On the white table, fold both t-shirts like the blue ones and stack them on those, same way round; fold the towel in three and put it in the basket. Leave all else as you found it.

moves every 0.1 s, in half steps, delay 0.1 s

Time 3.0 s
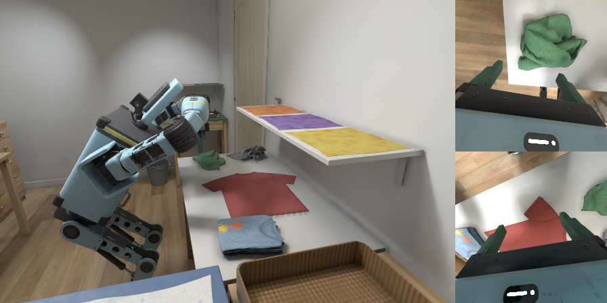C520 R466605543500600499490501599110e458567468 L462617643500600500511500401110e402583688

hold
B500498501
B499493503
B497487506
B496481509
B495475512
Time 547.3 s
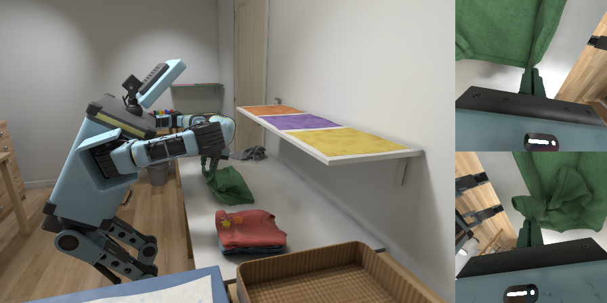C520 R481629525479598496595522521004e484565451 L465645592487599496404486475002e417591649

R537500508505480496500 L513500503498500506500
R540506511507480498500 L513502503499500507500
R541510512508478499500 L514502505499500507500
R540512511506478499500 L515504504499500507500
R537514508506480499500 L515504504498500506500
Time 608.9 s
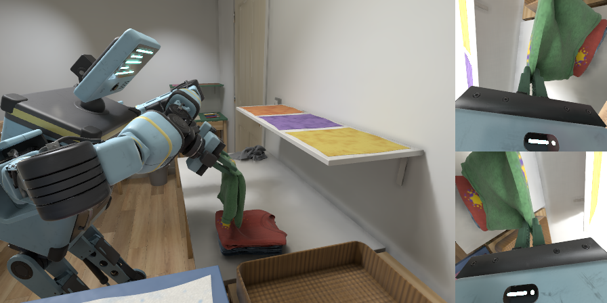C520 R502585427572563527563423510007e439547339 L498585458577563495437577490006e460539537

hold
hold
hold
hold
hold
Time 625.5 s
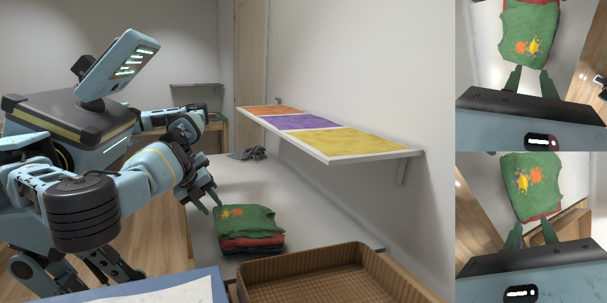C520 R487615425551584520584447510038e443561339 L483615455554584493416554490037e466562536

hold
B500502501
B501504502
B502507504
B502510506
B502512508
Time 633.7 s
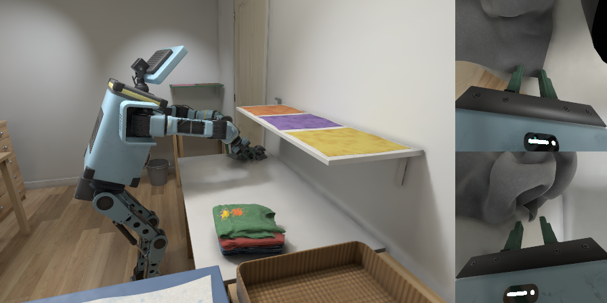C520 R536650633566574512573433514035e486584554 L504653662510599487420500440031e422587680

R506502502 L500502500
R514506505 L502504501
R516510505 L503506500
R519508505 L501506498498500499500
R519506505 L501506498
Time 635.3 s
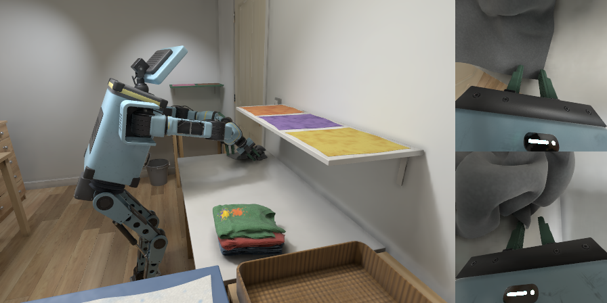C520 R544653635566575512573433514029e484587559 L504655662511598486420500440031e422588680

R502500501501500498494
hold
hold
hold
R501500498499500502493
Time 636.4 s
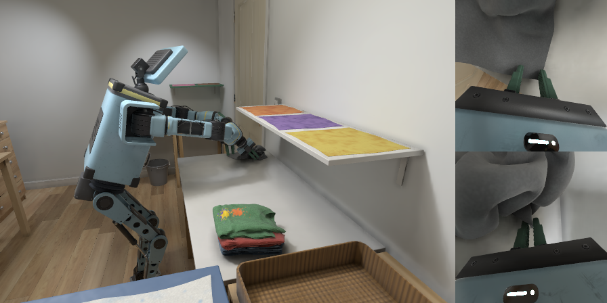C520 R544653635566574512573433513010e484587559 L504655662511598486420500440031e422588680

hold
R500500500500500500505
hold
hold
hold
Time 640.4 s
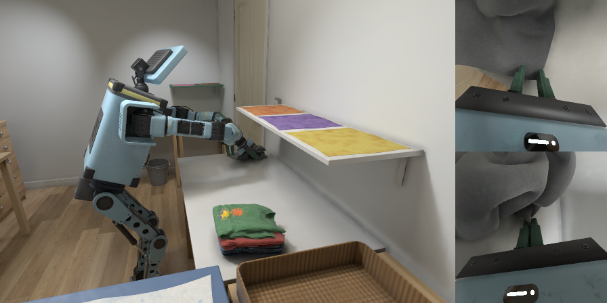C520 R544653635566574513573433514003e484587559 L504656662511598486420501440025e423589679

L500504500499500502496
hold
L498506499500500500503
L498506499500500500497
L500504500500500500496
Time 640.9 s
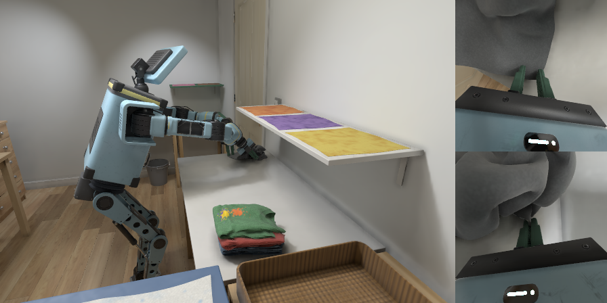C520 R544653635566574513573433514003e484587559 L504656662511598486420500440022e423589679

hold
hold
L498506499499500502497
hold
hold
L500504500
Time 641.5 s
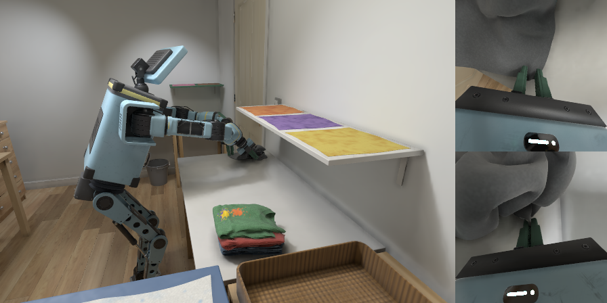C520 R544653635566574513573433514003e484587559 L504656662510598486420500440017e423589678

hold
L498506499
hold
L500504500500500500500
hold
L498506499
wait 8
L498504499
hold
hold
L500506500
hold
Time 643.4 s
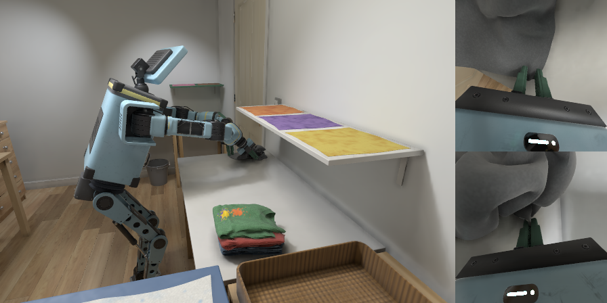C520 R544653635566574513573433514003e484587559 L504656662511598486420500440017e423589679

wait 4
L498504499
hold
hold
hold
L500506500
hold
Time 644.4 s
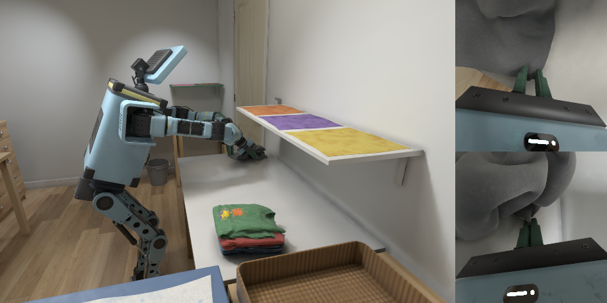C520 R544653635566574513573433514003e484587559 L504656662511598486420500440017e423589678

hold
hold
hold
L499504502
hold
hold
hold
L500506500
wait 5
L500504500
hold
hold
hold
L498506499500500500496
hold
L499504502
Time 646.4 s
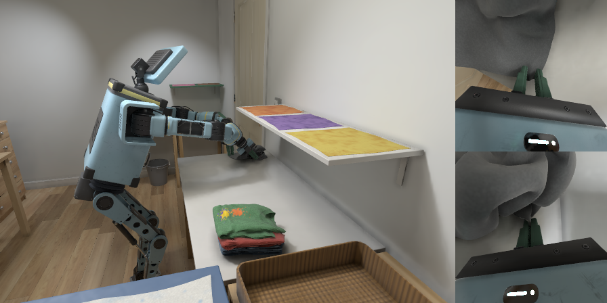C520 R544653635566574513573433514003e484587559 L504656662511598486420500440013e423589679

hold
L500506500500500500496
hold
hold
L497504500
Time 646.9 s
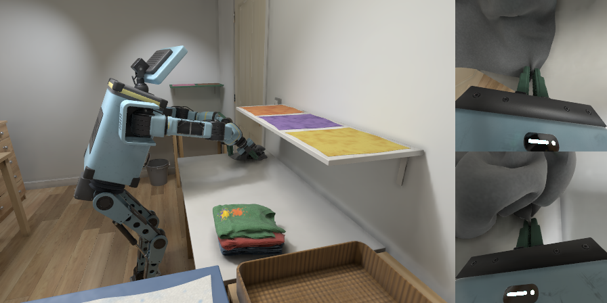C520 R544653635566574513573433514003e484587559 L504656662511598486420500440008e423589679

L497504500499500502495
L500506500
hold
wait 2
L498504499
hold
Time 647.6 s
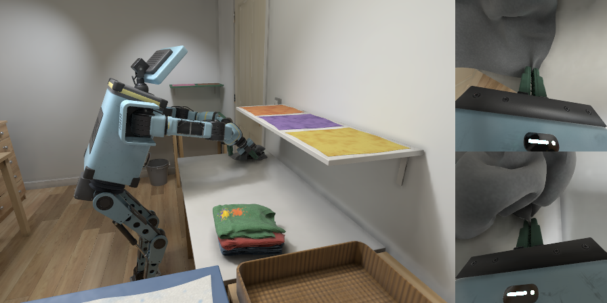C520 R544653635566574513573433514003e484587559 L504656662510598486420500440004e423589679

hold
hold
L500506500
hold
hold
R494496488499500502500 L495500494501502498500
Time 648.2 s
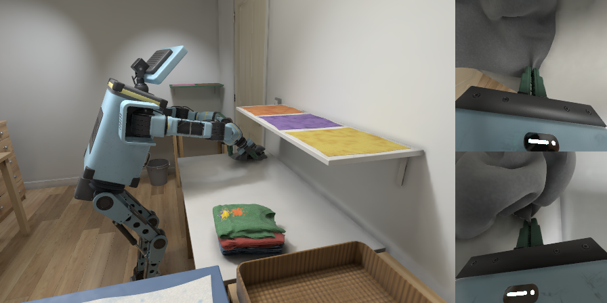C520 R544653635566574513573433514003e484587559 L504656662511598486420500440004e423589678

R487490475 L490492487502504497500
R483488467500500503500 L489488484504504495500
R480490467 L491484483504504495500
R480488467e514480463 L488484483504504495500
R481488465499500502500 L487484485504504495500
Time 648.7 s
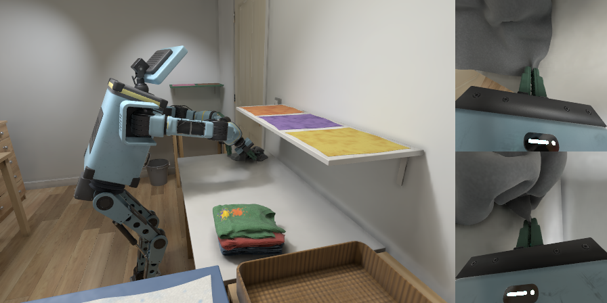C520 R540650627565575513574434514003e488583548 L502653657514598489418505443004e420588684

R480488464499500504500 L485484483504504495500
R477488462 L486484482504506495500
R477486462500500503500 L488482480504506495500
R477488462498500503500 L486482479504506495500
R475486460496500505500 L483484482506506495500
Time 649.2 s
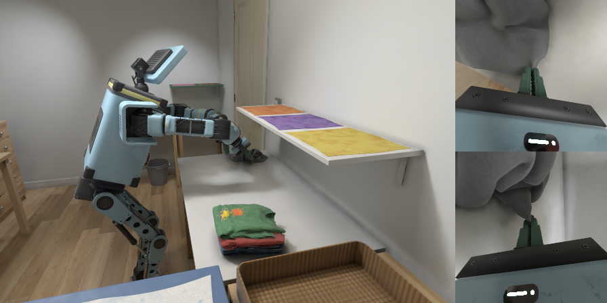C520 R534646616563577512575436514003e490580536 L498648652518598491416511447004e417585688

R475486460498500506500 L483484482505506496500
R473486459499500507500 L482484481505506496500
R473488456 L482484481507506498500
R473488456498500506500 L481484482507508498500
R472486458498498506500 L479484481505508496500e498482509
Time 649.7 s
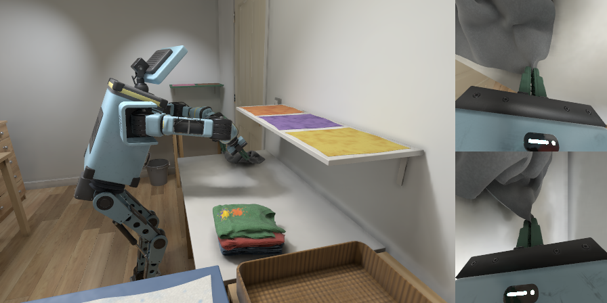C520 R526642604559580511578440515003e491576524 L493644647521598496413517453004e416583691

R472484458498498506500 L479484481505506496500
R470486457498500506500 L480484480505506496500
R470486457498500506500e495482458 L482484481506508495500
R471486455498500506500 L481484482508508496500
R471484455498500506500 L481482482507508498500
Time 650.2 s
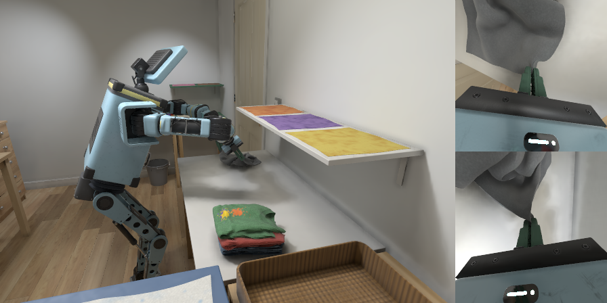C520 R518638592556582511581443517003e490572511 L487639642525597501411523460004e416578693

R471486455497500508500 L482482481505508496500
R473484456497500508500 L485482481505506496500
R473482456499500507500 L486482482505506496500
R475482458499500507500 L486482482505506496500
R475482458498498506500 L486480482504506498500
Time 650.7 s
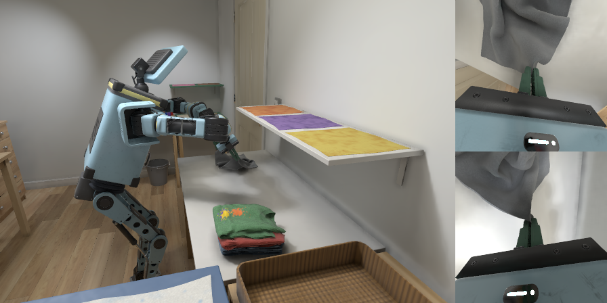C520 R511633580550586510584449518003e486570499 L483634637528596504410528466004e416575693

R475482458498498506500 L488480483504504498500
R475482458499500507500 L488480483502504497500
R476482459499500507500e479484458 L488480483502506497500
R478482460498500506500 L489480484505506496500
R477482462498500506500 L489482484
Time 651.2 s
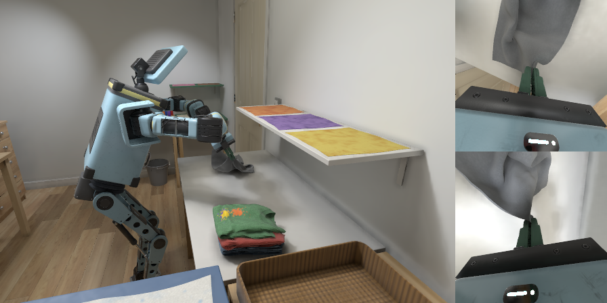C520 R504628569546588510586453519003e481567487 L480628632531595506409531471004e417572692

R478480460499500507500 L489482484502504497500
R479480461499500507500 L491480485502504497500
R480482464498498506500 L493480487504504498500
R481482465498498506500 L493482487504504498500
R481480465498500506500 L493482487502504497500
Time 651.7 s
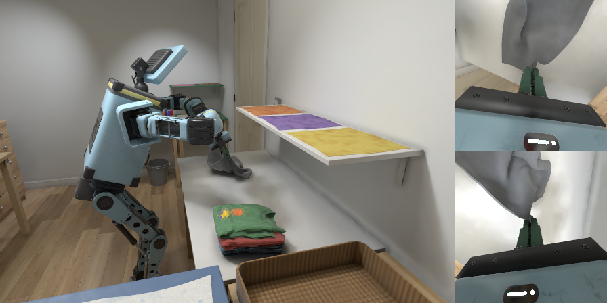C520 R498622558541591509588458520003e473566476 L477623628533594507409534475004e418569690

R482482468498500506500 L494482488502504497500
R483482469499500504500 L493482489502504497500
R483484469501500506500 L494484488502504497500
R485486473501500506500 L496486489504504498500
R492492484
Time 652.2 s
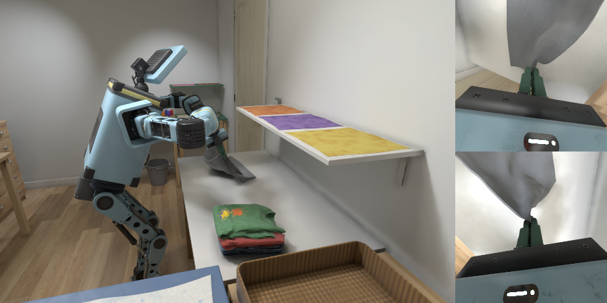C520 R494618550537593509590462520003e466566468 L476619625536593509409537479004e419566689

R498496496499500502500 L500496500
hold
hold
hold
hold
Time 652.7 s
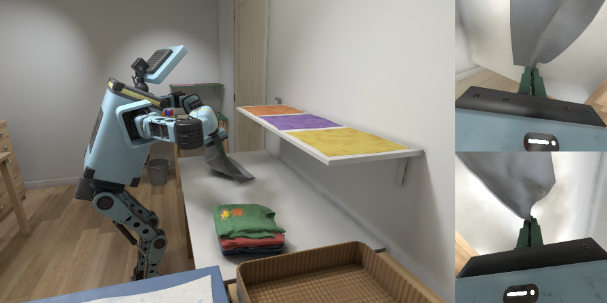C520 R494617549536593509590463521003e466566467 L476618625536593509409537480004e419566688

hold
hold
hold
hold
hold
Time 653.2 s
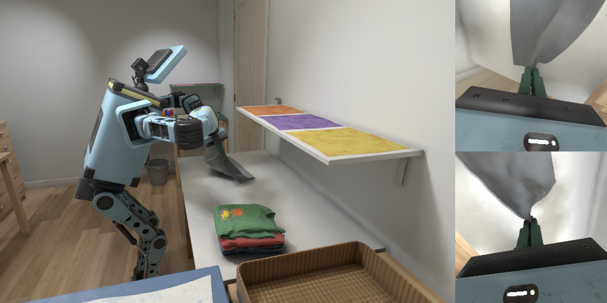C520 R494617549536593509590463521003e466566467 L476618625536593509409537480004e419566688

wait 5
L499500502
R501500506 L498500506 B500499499
R500500513499498502500 L497500510498498499500 B499498497
R502500517 L496500515e491494511 B498497495
R503500522500496500500 L495500519500498500500 B497496493
R504500528 L495500526502496501500 B497494491
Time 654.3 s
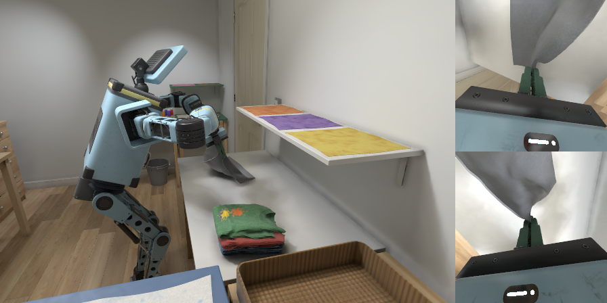C520 R493617550536593508590463521003e467565468 L475618625536593508409537479004e419565689

R503500532500496500500 L494500531501496498500 B497493490
R505500536500494500500e527484531 L493500535501496498500 B496492489
R505500542502494501500e527484536 L491500538500494500500 B495492487
R505498549502494501500 L489498544500494500500 B495491485
R505500552500494500500 L489500547500494500500 B494490484
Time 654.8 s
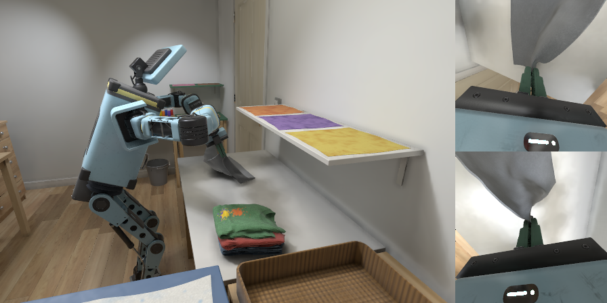C520 R493617550536593509590463521003e470562468 L475618626537593509410538479004e418565689

R507502556500494500500 L489504550502494501500 B494489483
R506500558500492500500 L487500553500494500500 B494488482
R506500561500492500500 L486498557500492500500 B493488481
R507500566500492500500 L486500560500492500500 B493487480
R506498568500490500500e532488563 L483500561500492500500 B493487480
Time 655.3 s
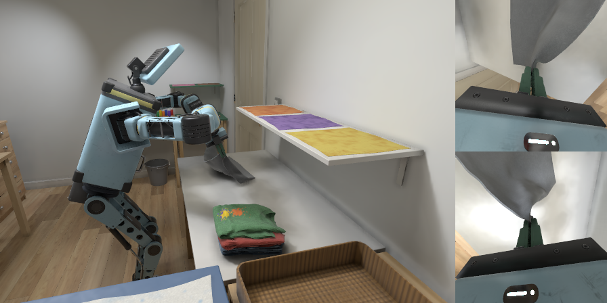C520 R493617550537593508590463521003e472561468 L475618626536593509410537479004e416566688

R507498569502490501500 L484500563500492500500 B492486479
R508498572502492501500 L484498566501492498500e454494540 B492486478
R506498573500492500500 L485498565501492498500e453492537 B492486478
R506500573500490500500 L484500566502490501500 B492485478
R508500575500490500500 L485500569502490501500 B492485478
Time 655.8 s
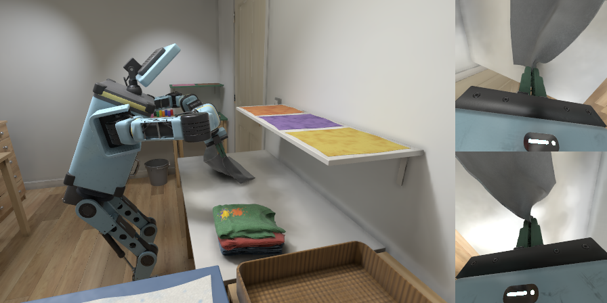C520 R493617550536593508590463521003e471559468 L475618626536593509410537479004e413566686

R508502572500490500500 L484500566500492500500 B492486478
R506500573500490500500e519496567 L483500568500492500500 B492486477
R506498573500492500500e515492565 L481500567500490500500 B492486478
R507498569500492500500 L484500563500492500500 B493486479
R507500566502492501500 L486500560500492500500 B493486479
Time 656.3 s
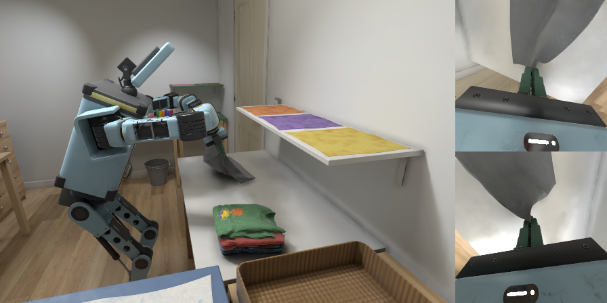C520 R493617550536593508590463521003e467559469 L475618626536593509410537479004e407566683

R507502566502492501500 L487502559500492500500 B493487480
R507500563500492500500 L486500557501492498500 B493488481
R506498561500492500500 L486500557501494498500 B493488482
R506498558500492500500 L487500553500494500500 B494488483
R505500552500494500500 L489500547500494500500 B494489484
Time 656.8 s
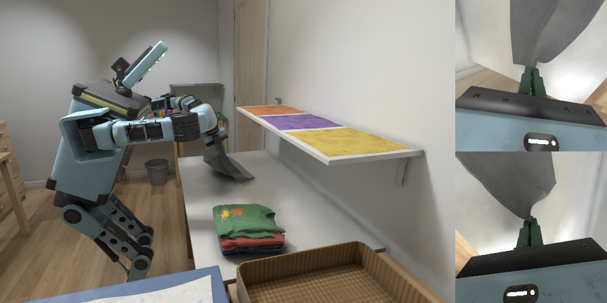C520 R493617550536593508591463521003e462560469 L475618626536593509410537479004e402568678

R506500548500494500500 L493500542500494500500 B495491485
R504500544500494500500 L491500541500494500500 B495492486
R503500538500494500500 L492500537500494500500 B496492488
R504500534 L493500532 B496493489
R504500528500496500500 L495498526501498498500 B497494491
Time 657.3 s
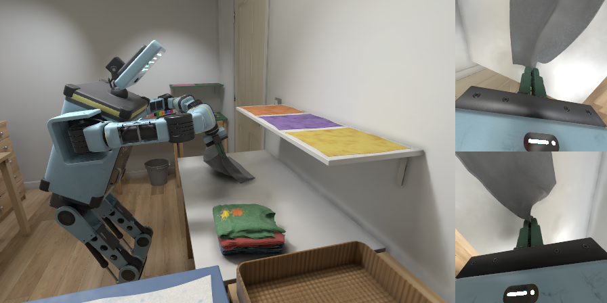C520 R493617550536593508591463521003e457561470 L475618626536593508410537479004e399568675

R502500524 L496500522501496498500 B498495493
R502500520500498500500 L497500518 B498496495
R503500512 L497500510 B498497496
R499500507 L498500506
L499500502500500500500
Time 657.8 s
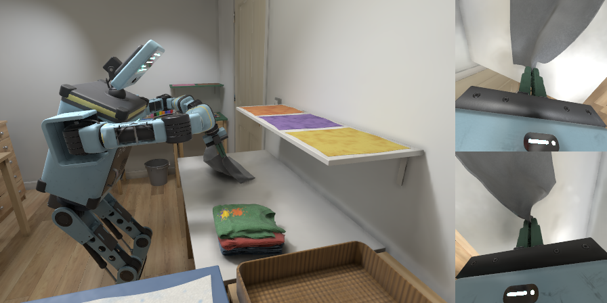C520 R493617550536593508590463521003e455561470 L475618626537593509410538479004e398568673

hold
hold
hold
hold
hold
hold
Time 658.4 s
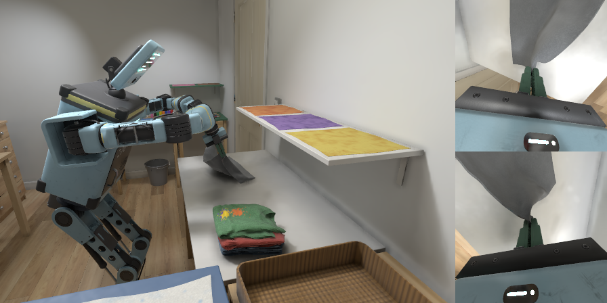C520 R493617550536593508590463521003e455561470 L475618626536593509410537479004e398568673

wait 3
R506488489502500494500 L505488496502500494500
R511478476503500490500 L509476492503500487500
R514470468504500485500 L510468490502500484500
R516468469503500482500 L513466490503500482500
R519466469503500482500 L516464489503500482500
